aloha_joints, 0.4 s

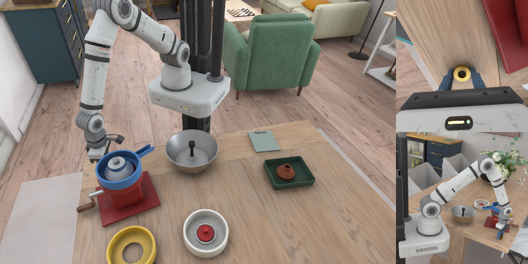R joints 3 44 108 0 28 -122, 570 -22 15, 0 0 -100, 87 48 0, 41. Torso joints 485. Base. Camera 972 600 756, -67 -35 -66, -47 88 0
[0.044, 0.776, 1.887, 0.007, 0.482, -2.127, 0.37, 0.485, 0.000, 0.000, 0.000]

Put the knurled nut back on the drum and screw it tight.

[0.045, 0.742, 1.895, 0.006, 0.507, -2.143, 0.01, 0.485, 0.000, 0.000, 0.000]
